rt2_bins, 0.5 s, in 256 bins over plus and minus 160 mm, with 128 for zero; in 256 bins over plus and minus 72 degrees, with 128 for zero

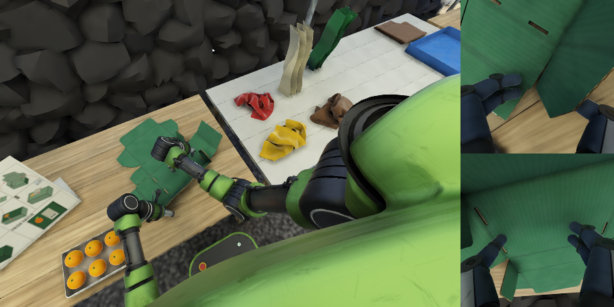R 576 -32 842, 15 12 -98, -25 97 8, 100, tips 0 -59 145, 12 58 146, -12 58 147. L 425 146 809, 34 -3 -94, -67 -71 -22, 44, tips 0 31 129, 12 -30 130, -12 -31 130. Base. Head -29 60. Camera 93 -31 1669, 43 -24 -87, -48 -88 0

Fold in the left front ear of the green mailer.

0 128 129 105 128 128 127 52 128 128 128 128 128 128 128 128 128 127 128 129 128 128 128 164 128 129 128 128 128 128 128 128 128 128 128 128 128 128
